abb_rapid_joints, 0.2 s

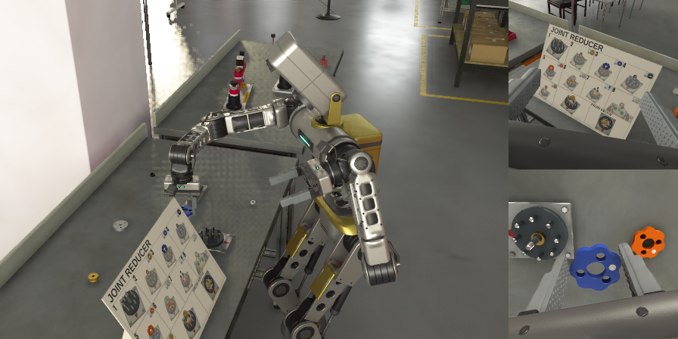R joints 81 12 -76 73 -102 99 -12, 508 -32 930, 0 0 -100, 94 -34 0, 55. L joints 17 58 53 143 -101 96 18, 341 358 1210, 95 -11 -29, -14 -98 -10, 110. Torso joints 386. Base. Camera 791 1441 1951, -29 -82 -50, -95 32 2
T_ROB_R: MoveAbsJ [80.7,11.9,-75.5,72.6,-102.5,99.0,-11.8], vmax, fine, tool0;
T_ROB_R: g_MoveTo 54.9;
T_ROB_L: MoveAbsJ [16.5,58.0,52.9,142.6,-100.9,96.2,17.5], vmax, fine, tool0;
T_ROB_L: g_MoveTo 110.0;
Set_torso [386.1];
Set_base [0.0,0.0,0.0];

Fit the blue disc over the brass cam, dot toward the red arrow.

T_ROB_R: MoveAbsJ [80.7,13.3,-76.0,75.0,-101.9,98.9,-19.6], vmax, fine, tool0;
T_ROB_R: g_MoveTo 49.4;
Set_base [-0.1,0.0,0.0];
